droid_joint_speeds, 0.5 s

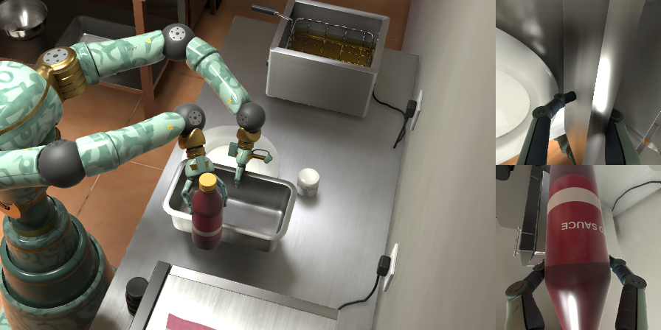R joints 122 -8 -110 63 77 -99 16, 511 21 301, 56 -52 -64, 68 73 0, 53, tips 0 -33 96, 0 31 97. L joints 105 54 -118 79 -52 59 -67, 474 229 107, 10 -47 -88, 19 -86 48, 0, tips 0 3 95, 0 -7 96. Torso joints 370. Camera 885 -629 1365, -26 57 -78, 88 47 5

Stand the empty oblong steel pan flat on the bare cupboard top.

[0.00, 0.00, 0.00, 0.00, 0.00, 0.00, 0.00, 0.54, 0.000, 0.000, 0.000, 0.000, 0.000, 0.000, -0.24, -0.39, 0.07, -0.27, 0.02, -0.18, 0.07, 1.00, 0.000, 0.000, 0.000, 0.000, 0.000, 0.000, -0.001]
